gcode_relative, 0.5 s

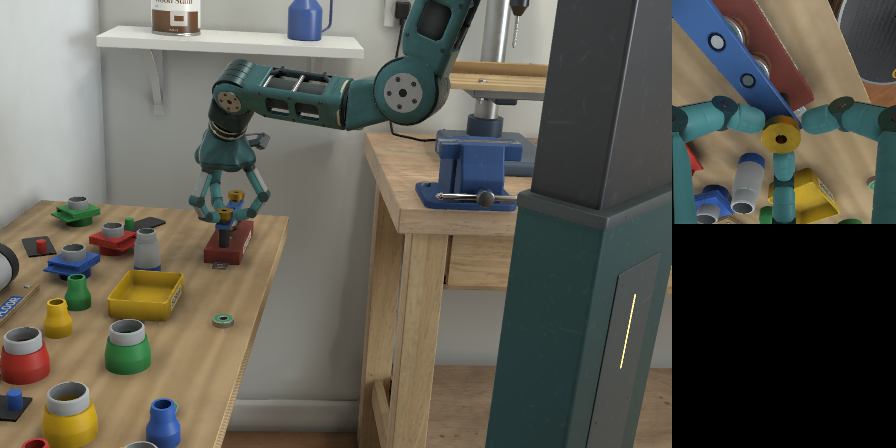R 467 115 73, -1 0 -100, -93 37 1, 32, tips 0 -25 135, 21 12 135, -20 12 135. Base. Camera -500 880 501, 65 -69 -33, -72 -70 6

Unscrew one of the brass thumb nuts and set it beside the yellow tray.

G91 G1 X0.4 Y0.6 Z0.2 A0.0 B0.0 C-62.0 S34.8
M100 (thumb) 0.0 0.7 1.0
M100 (index) 0.9 -0.1 1.1
M100 (middle) -1.9 0.9 1.0
